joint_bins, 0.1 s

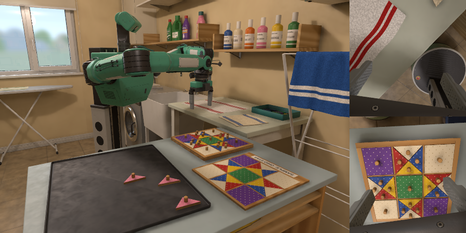R joints 100 22 -95 98 -82 88 -81, 561 -25 182, 1 -1 -100, 39 92 0, 110. L joints -10 105 17 127 106 -87 40, 405 412 222, 0 0 -100, 0 -100 0, 110. Torso joints 643. Base. Camera 1021 -1093 439, -48 84 -26, 87 50 -1

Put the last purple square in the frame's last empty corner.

129 129 129 133 129 129 131 255 128 128 128 128 128 128 128 255 128 128 128 128
